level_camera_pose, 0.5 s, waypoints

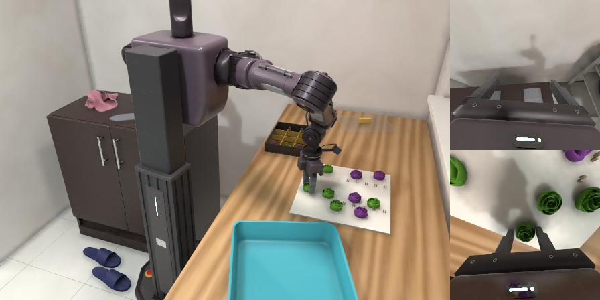R 291 780 1143, 0 100 0, 16 0 -99, 48. L -175 576 1886, 22 66 72, 88 18 -44, 110. Base. Camera 809, -1 48 88, 100 2 0
R573695536500600500516500401048 L456644721522566572588518456110 B500500500

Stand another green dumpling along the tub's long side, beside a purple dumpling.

R573695536500600500516500401042 L456644722522566571588517456110
